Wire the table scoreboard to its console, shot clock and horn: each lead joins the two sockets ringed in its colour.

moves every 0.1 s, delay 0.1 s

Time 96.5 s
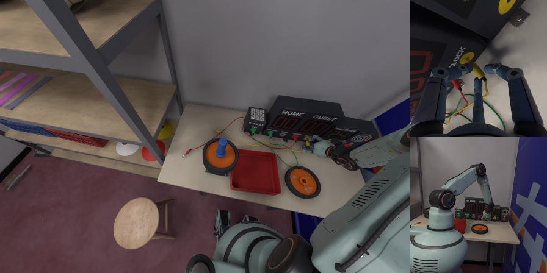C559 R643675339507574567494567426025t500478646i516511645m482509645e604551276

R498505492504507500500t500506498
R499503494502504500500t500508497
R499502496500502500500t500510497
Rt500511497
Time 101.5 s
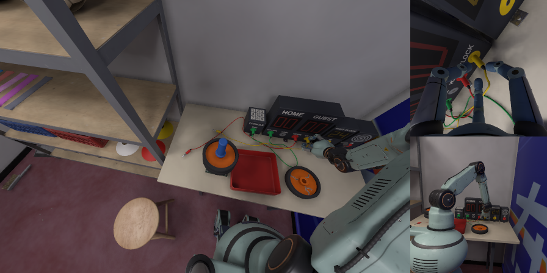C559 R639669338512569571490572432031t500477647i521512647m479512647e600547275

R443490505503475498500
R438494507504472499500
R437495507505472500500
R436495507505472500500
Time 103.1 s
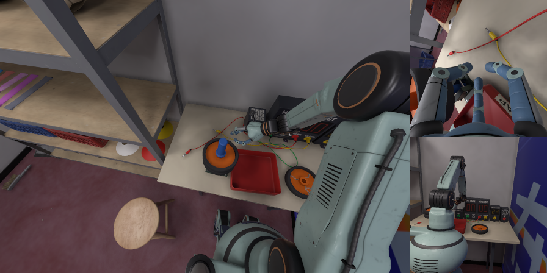C559 R531656344430569519570571497029t500478647i519511647m480511646e563538289

R440499504499471498500
R442503505498470499500
R443506504498469499500
R446511501497470498500
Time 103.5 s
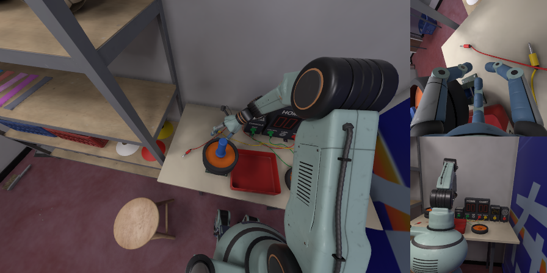C559 R502656345433572482566569530029t500478647i519511647m480511646e544548299

R449515498497472497500
R455522494497475497500
R464526492498480497500
R476526492499488498500
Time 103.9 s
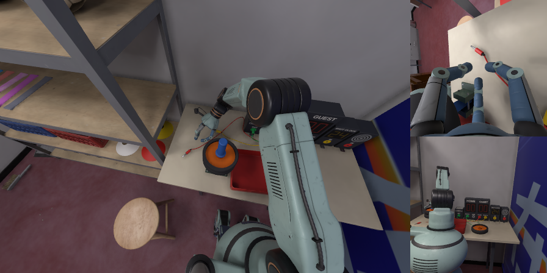C559 R484662343448574457555568549029t500478647i519511647m480511646e532560305

R487522494500495499500
R496513497
R500504499
hold
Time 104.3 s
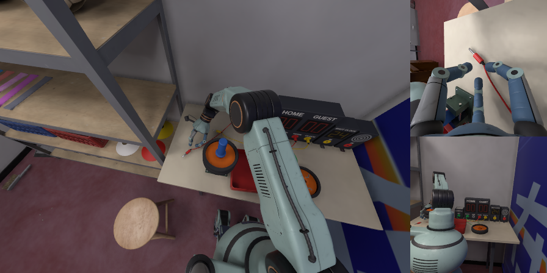C559 R477671340455574450550567555029t500478647i519511647m480511646e525570307

R500500500500500500500
hold
hold
R493504490500502500500t500503499i497498499m502499499
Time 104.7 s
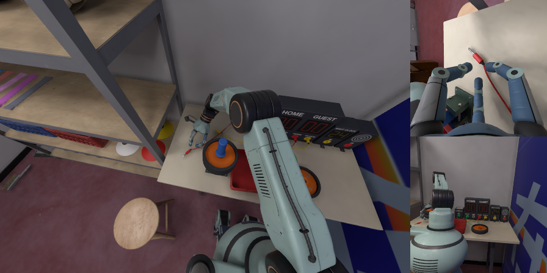C559 R477671340455574450550567555029t500478647i519511647m480511646e525570307

R487509482500504500500t500507497i493496497m507496497
R485513482500504500500t500503499i497499499m502499499
R488514486t500505499i494497498m506497498
R493514492t500497502i503501502m498501502
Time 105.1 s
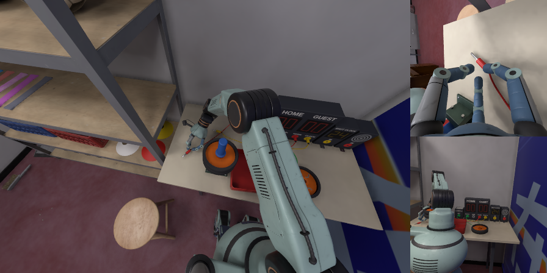C559 R472675335453574452552567552019t500483645i515509645m484509645e523568306

R496512496
R498509498t500496501m497502502
R499506499
R500503500i500501500
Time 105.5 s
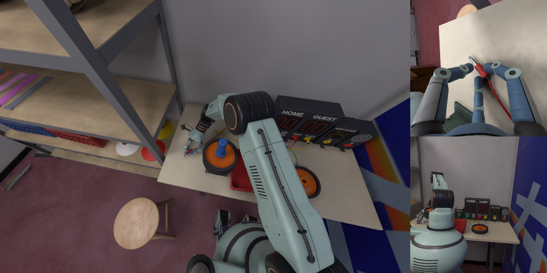C559 R470680332453574452553567552023t500480647i517509647m483510646e521570307

hold
R500502500
Ri501503501m499503501
Rt500505500i496500501m504500501
hold
Rt500505500m504499500
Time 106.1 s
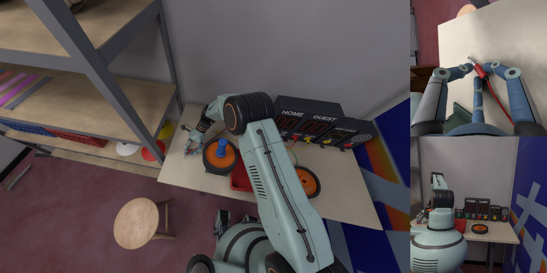C559 R470681332452574453552567552021t500481647i517507646m483508646e521571307

Rt500502499i496500499m504499499
Rt500504498i493498497m507498497
hold
Rt500504499i492498497m508498497
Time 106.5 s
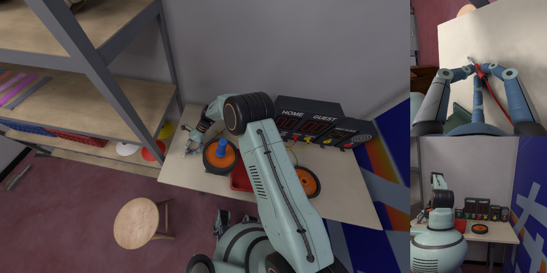C559 R470681332452574453552567552013t500486646i514506646m486506646e521571307

Rt500503499
hold
R500499500m507498497
R500493500
R501484501
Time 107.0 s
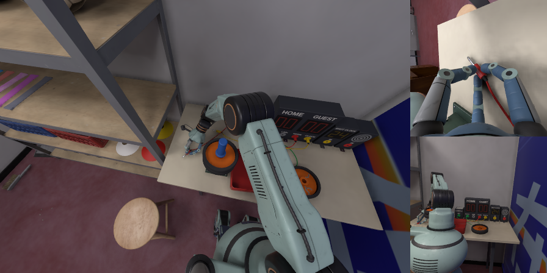C559 R470681332452574452552567552012t500487645i513506646m487506646e521571307

R506475503501502500500i492498496
R513469507501505500500
R527466513501510500500
R540467518502515500500m508498497
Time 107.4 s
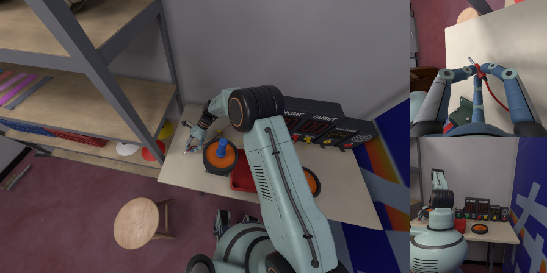C559 R473671334451575455554567551011t500488645i513505646m487506646e524562304

R548468519503518500500
R552469517503520500500
R554472514503520499500
R556475511503520499500
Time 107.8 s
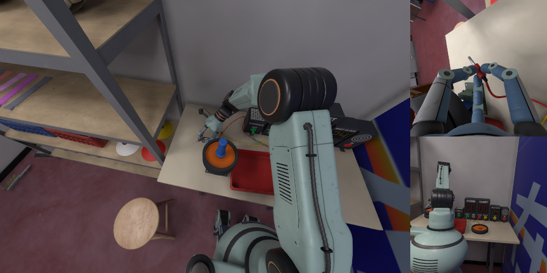C559 R492657342441576472566565538011t500488645i513505646m487506646e538548299

R558478508503520499500m508499496
R559482505503520499500
R559486502503521499500i492499497
R560489500503521499500
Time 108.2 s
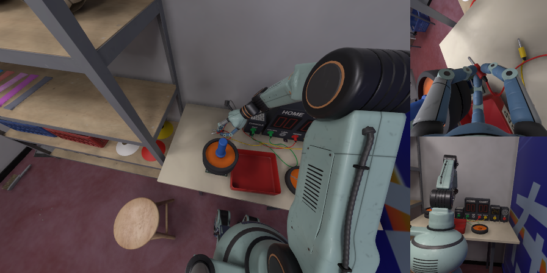C559 R517647346437577495575563519011t500488645i513505646m487506646e552536290

R562492498503521498500t500501500m508499497
R562496496503520497500
R561500494503519497500
R562503494502519496500i491498496
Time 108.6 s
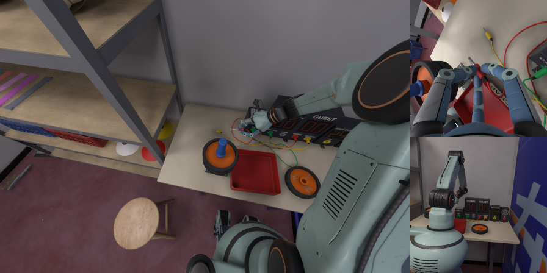C559 R544644346440578518579561497011t500488645i513506646m487506646e563529281

R563505492502519496500
R563507491501518495500
R562509490500517495500
R562510489500517495500i491499496
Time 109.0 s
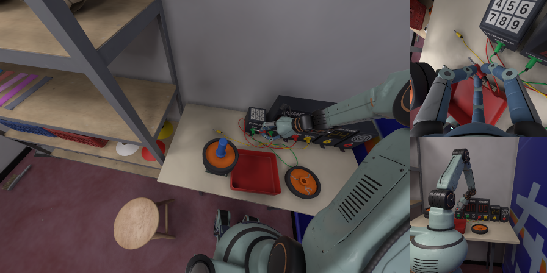C559 R572646343452580536579557477011t500488645i513506646m487506646e572528275

R562511488500517495500
R562512488500517494500
R562512488501517495500
R562512488501517495500
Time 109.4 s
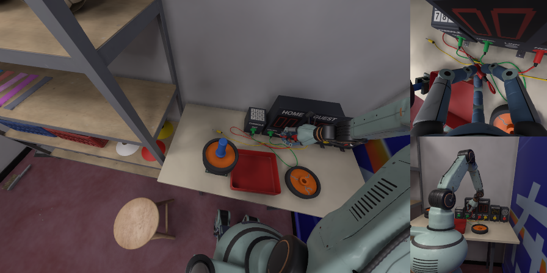C559 R600650338468583546574552457011t500488645i513506646m487506646e582530272

R561512488501517496500
R562512489502518497500m509499497
R561511490503518497500
R561512489504519498500
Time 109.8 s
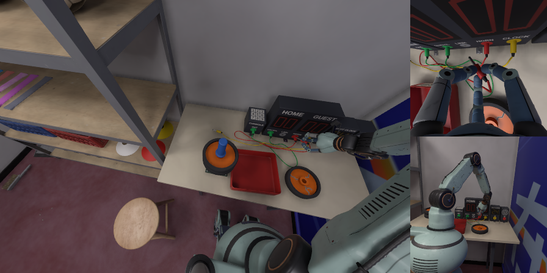C559 R627656333485583554563550441011t500488645i513507646m487506646e593535269

R561512489505520498500
R560511489506520498500t500499500i492498497m509500496
R561511488506520498500i493498497m508500496
R560512487507520499500
